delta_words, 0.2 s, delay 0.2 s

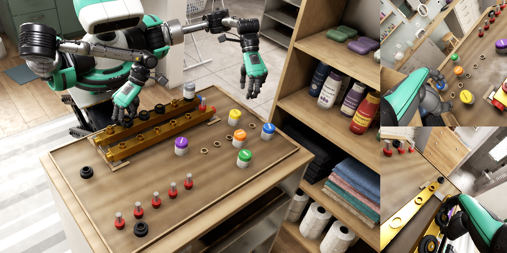R -166 766 890, 1 100 0, -70 1 -72, 29, tips 5 27 123, 25 68 125, 6 73 125, -10 41 57, -21 40 52. L 247 685 989, -1 100 0, -30 0 95, 47, tips 15 -16 124, 24 -78 125, 6 -78 125, -10 -40 66, -21 -39 59. Base. Camera 1707, 4 66 75, 100 -6 0

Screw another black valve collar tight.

R left 2 away 2 cw 5 close 15t518534486i496484495m499477491r499501499l500501499 L away 1 open 1t500500500i500500500m500499500r500500500l500500500 B500500500
